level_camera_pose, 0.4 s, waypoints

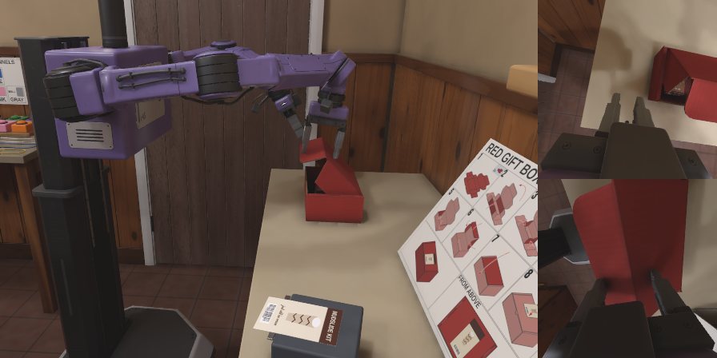R 139 303 1060, -14 99 1, 99 14 -6, 73. L 103 304 1274, 50 87 -3, -6 0 -100, 24. Base. Camera 1245, 1 34 94, 100 -2 0
R535576515486599501599514494073 L526576568550587497494500400024 B500500500

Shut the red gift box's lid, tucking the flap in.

R534583515540592497591460494057
